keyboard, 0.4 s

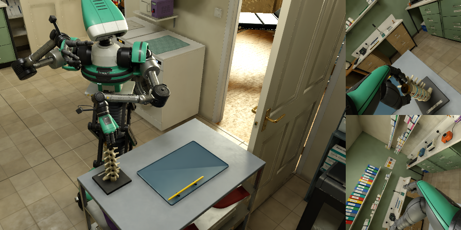R -337 489 1160, 94 -10 -32, -29 24 -92, 96, tips 15 -12 123, 21 106 124, 4 106 125, -13 107 122, -28 104 102. L -271 944 1135, 0 100 1, -57 -1 82, 33, tips 15 -23 125, 24 -70 125, 6 -71 125, -10 -41 66, -21 -39 59. Base. Camera 1190, 3 56 83, 100 -5 0

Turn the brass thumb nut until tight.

L> s1 x14 thumb 0 -4 0 index -1 8 1 middle 0 8 0
